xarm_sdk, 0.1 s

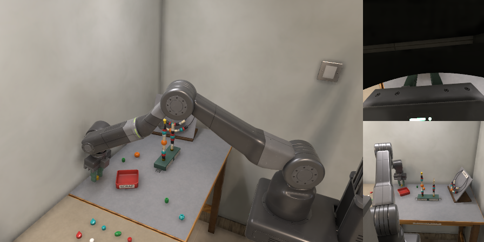R 795 116 14, 17 0 -98, 0 -100 0, 28. Base. Camera 162 775 748, 33 -82 -47, -91 -40 5
arm.set_servo_cartesian([794.6, 116.0, 14.4, -179.8, -10.0, 0.2])
arm.set_gripper_position(216)
base.move(0.0, 0.0, 0.0)

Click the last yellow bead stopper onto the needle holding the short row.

arm.set_servo_cartesian([795.0, 115.5, 14.4, -179.8, -10.0, 0.2])
arm.set_gripper_position(0)
base.move(-0.2, 0.1, 0.0)
